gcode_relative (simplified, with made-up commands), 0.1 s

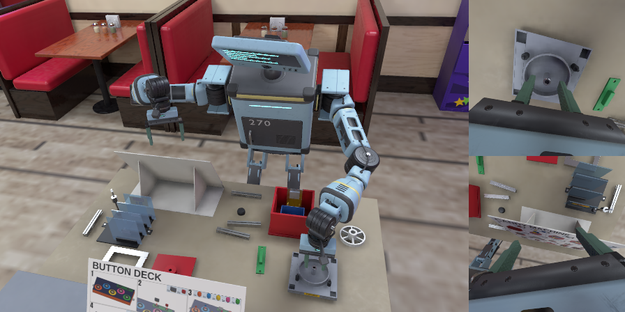R 375 -372 346, 16 7 -98, 42 -91 0, 110. L 641 226 71, 0 0 -100, -1 -100 0, 45. Base. Camera 1418 174 1074, -78 -21 -58, -23 97 -5

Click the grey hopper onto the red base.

T2 G91 G1 X0.3 Y0.0 Z-6.8
